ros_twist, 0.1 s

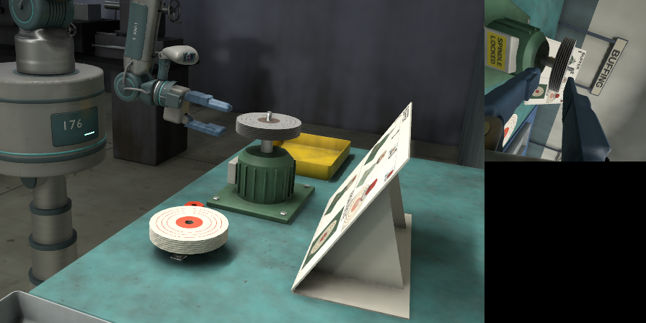R 584 119 206, 94 30 -13, 12 6 99, 43. Camera 1328 -778 489, -57 75 -33, 78 62 5

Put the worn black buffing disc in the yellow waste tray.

twist: {linear: {x: -0.005, y: 0.007, z: 0.002}, angular: {x: 0.03, y: -0.05, z: 0.04}}
gripper: {position: 0.043}
